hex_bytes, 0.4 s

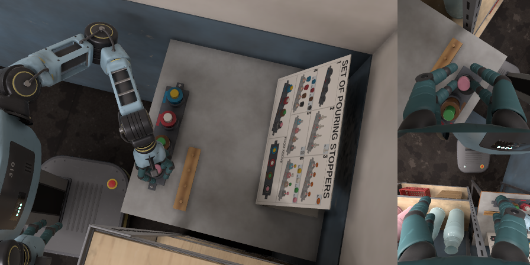R -351 947 -40, 0 100 0, 16 0 99, 112, tips 19 -66 131, 19 66 131, -19 66 131, -19 -66 131. L -126 1181 176, 15 90 -40, -95 1 -32, 21, tips 19 19 131, 19 -18 131, -19 -19 131, -19 19 131. Base. Camera 1295, -1 97 24, 100 1 0

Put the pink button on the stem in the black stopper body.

7FC801801800800800000800800800800800800800800800800800800794828856800800800CEB800800800800800800800800800800800800800800800
